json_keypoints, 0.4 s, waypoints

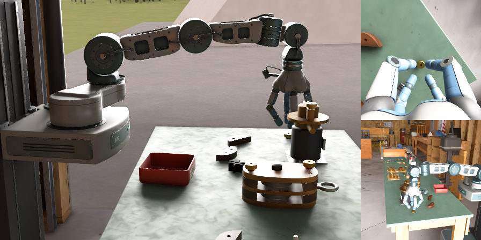R 633 270 55, 0 0 -100, 99 12 0, 38, tips 0 -29 157, 28 0 157, 0 28 157, -28 0 157. Base. Camera 549 -1211 449, -16 95 -26, 99 17 0
{"arm": {"points": [633.2, 270.4, 175.2, 604.7, 266.8, 55.1, 662.2, 273.6, 55.2], "thumb": [0.0, -28.6, 156.8], "index": [27.8, 0.0, 156.8], "middle": [0.0, 28.3, 156.7], "ring": [-28.2, 0.0, 157.1]}, "base": [0.0, 0.0, 0.000]}

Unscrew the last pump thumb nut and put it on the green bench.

{"arm": {"points": [635.0, 263.9, 275.8, 613.7, 283.6, 155.7, 656.7, 243.0, 156.0], "thumb": [0.0, -29.0, 157.2], "index": [29.0, 0.0, 157.1], "middle": [0.0, 29.0, 156.9], "ring": [-29.3, 0.0, 157.6]}}
